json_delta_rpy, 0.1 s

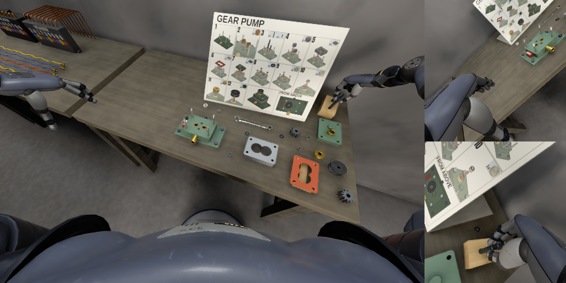R 627 -538 955, 0 0 -100, 94 34 0, 6, tips 15 35 125, 24 56 126, 6 55 126, -10 40 66, -21 39 60. L 400 399 1093, 0 0 -100, -87 50 0, 96, tips 15 12 123, 21 -106 124, 4 -106 125, -13 -107 122, -28 -104 102. Base. Head 1 58. Camera 119 2 1405, 52 1 -85, 2 -100 0

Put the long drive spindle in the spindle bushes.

{"right": {"grip": 0.00, "thumb": {"thumb_x": -0.1, "thumb_y": 2.6, "thumb_z": -0.3}, "ring": {"ring_x": 0.0, "ring_y": 0.0, "ring_z": -1.0}, "little": {"little_x": 1.0, "little_y": 0.0, "little_z": -1.0}}}
